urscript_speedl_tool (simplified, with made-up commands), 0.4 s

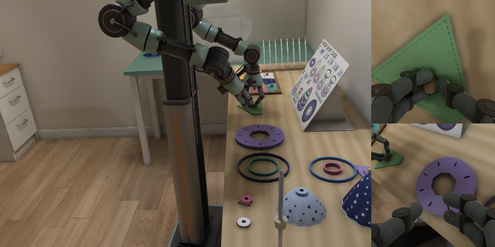R 152 485 1185, 38 76 52, 48 31 -82, 23, tips 0 -21 146, 12 19 147, -12 19 147. L 251 663 1556, 0 100 0, 86 0 -50, 5, tips 0 11 146, 12 -9 147, -12 -12 147. Base. Camera 1469, -4 43 90, 100 10 0

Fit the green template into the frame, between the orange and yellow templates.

right: speedl(in_tool([0.000, 0.000, 0.000, 0.00, 0.00, 0.00]), a=5)
right: rq_move(208)
right: set_thumb([0.000, 0.000, 0.000])
right: set_index([0.000, 0.000, 0.000])
right: set_middle([0.000, 0.000, 0.000])
left: speedl(in_tool([0.052, 0.011, -0.112, 0.02, 0.02, 0.56]), a=5)
left: rq_move(255)
left: set_thumb([0.000, 0.000, 0.000])
left: set_index([0.000, 0.000, 0.000])
left: set_middle([0.000, 0.000, 0.000])
set_base([0.000, 0.000, 0.000])
